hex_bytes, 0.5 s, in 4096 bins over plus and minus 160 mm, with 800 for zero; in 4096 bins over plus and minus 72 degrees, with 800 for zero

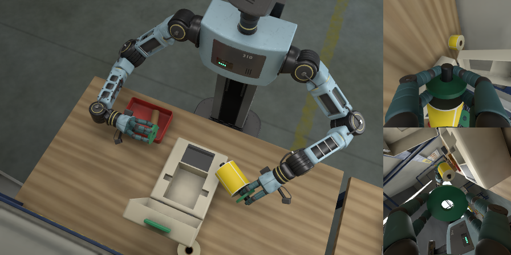R -134 1124 495, 92 1 -39, 22 82 54, 65, tips 18 -40 131, 19 41 131, -19 39 131, -19 -39 131. L 215 1135 260, -68 65 -34, -54 -76 -36, 14, tips 18 15 130, 19 -15 129, -19 -17 130, -19 14 129. Base. Camera 1315, 2 91 42, 100 -2 0

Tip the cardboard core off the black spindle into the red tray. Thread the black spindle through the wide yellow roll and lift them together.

8008017FB8008008008DD80080080080080080080080080080080080025E7FE9997FB9A56C4FFF8008008008008008008008117F6800800800800800800
